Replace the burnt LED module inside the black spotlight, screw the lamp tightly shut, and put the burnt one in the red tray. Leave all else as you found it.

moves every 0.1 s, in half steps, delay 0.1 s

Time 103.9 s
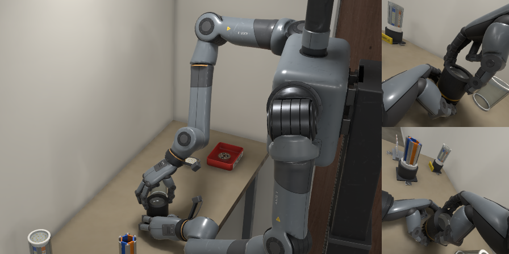C530 R482777615500600499400500491060t516508624i527583625m506585625r486543557e523666681 L484794614485550585598499518060t518490623i527414625m506413625r486457556e564731517

R503502505503608498500t503519499m500492499
R502502499503608498500t502518499m500492499
R500502497504608499500t501520498e496568449
R500502497503604500500t501525497i499490500m500490499
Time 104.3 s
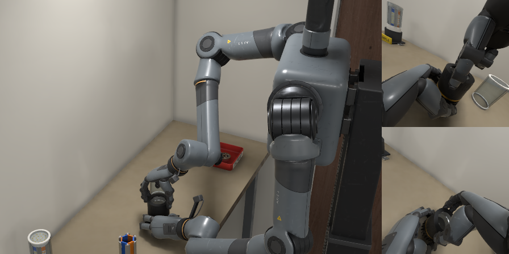C530 R482777616500600499418501557060t517508624i527584624m506585624r486543557e523677676 L485794615485550585598499518060t518491623i527414625m506414625r486457556e564730518

R502502499502584499500t502529496i499488499m500487498
R503502500500560497500t503530495i499487499e501532467
R502502499502532499500t503530495i499486499m500486498
R502502499500510500500
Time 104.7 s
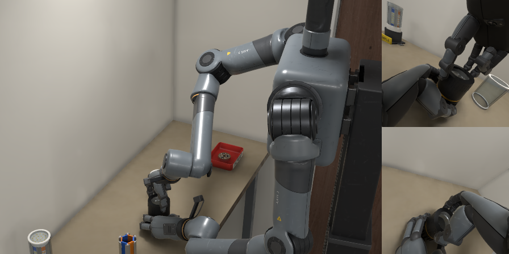C530 R482777616500600500461500592059t517509624i527584625m506586624r486543557e523688667 L485794615484550585598500518060t517491623i527414625m506414625r486457556e564731517

Rt502528496i499487499
hold
Rt501520498i499491500m500491499
Rt500507500i500497500m500497500
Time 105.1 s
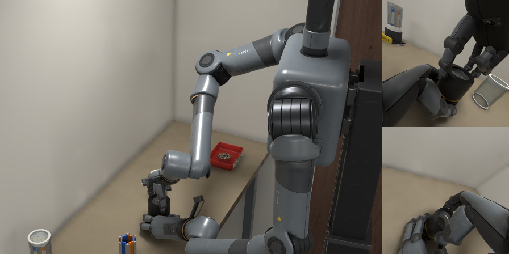C530 R482777615500600501463499593059t517509624i527584625m506586624r486543557e523688666 L485794615484550585598500518060t517491623i527414625m506414625r486457556e564731517

R497502500499498498500t500499500i500501500m500501500
R497502500499492498500t500499500i500501500m500501500
R499500498498484501500t500499500i500502500m500502500
R499500498498468501500t500499500i500502500m500502500
R498500501498448501500t500494500i500505500m500505500r500499501
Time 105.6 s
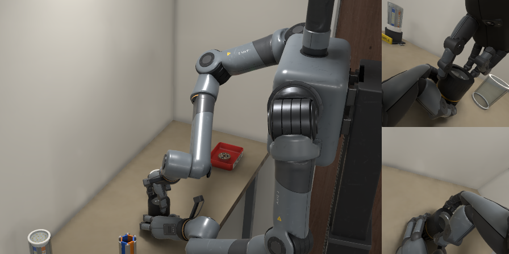C530 R482777615500600500457500590064t517506624i527586625m506588624r486543557e523688667 L485794615484550585598500518060t517491623i527414625m506414625r486457556e564731517

R498498501498422501500t500496500r500499505e497450541
R498498501498400501500i500503500m500502500r500497507
R500498500498392501500m500499500r500498507e503434549
R500498500497390502500t500501500r500499505
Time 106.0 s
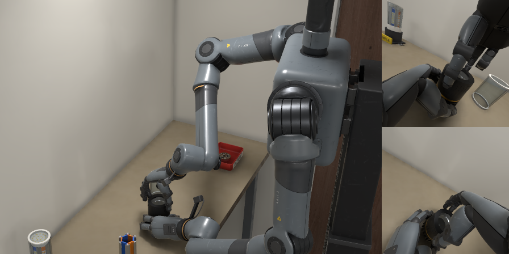C530 R482777615500600500417500555072t517502624i528591625m506592624r487541561e523679675 L485794615484550585598500518060t517491623i527414625m506414625r486457556e564730517

R499496498497388502500r500500503e512442545
R500498500497388502500
R498498501498390501500r500500501e518466536
R497498502498390501500
